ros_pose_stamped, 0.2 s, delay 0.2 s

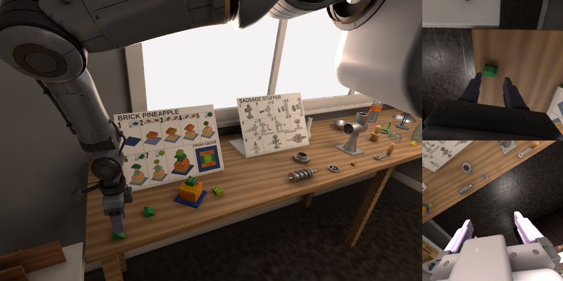R 428 -346 544, 0 0 -100, 0 -100 0, 94. L 214 588 50, 0 0 -100, 99 16 -1, 47. Base. Camera -302 386 595, 88 -10 -46, -9 -99 5
right_pose: {position: {x: 0.4281, y: -0.3457, z: 0.5444}, orientation: {x: -1.000, y: 0.000, z: 0.000, w: 0.000}}
right_gripper: {position: 0.0940}
left_pose: {position: {x: 0.2144, y: 0.5884, z: 0.0502}, orientation: {x: -0.647, y: -0.763, z: 0.003, w: 0.000}}
left_gripper: {position: 0.0474}
base: {forward: 0.0000, left: 0.0000, turn_left: 0.000}

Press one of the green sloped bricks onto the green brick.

right_pose: {position: {x: 0.4283, y: -0.3458, z: 0.5441}, orientation: {x: -1.000, y: 0.000, z: 0.000, w: 0.000}}
left_pose: {position: {x: 0.2098, y: 0.5949, z: 0.0479}, orientation: {x: -0.658, y: -0.753, z: -0.001, w: 0.000}}
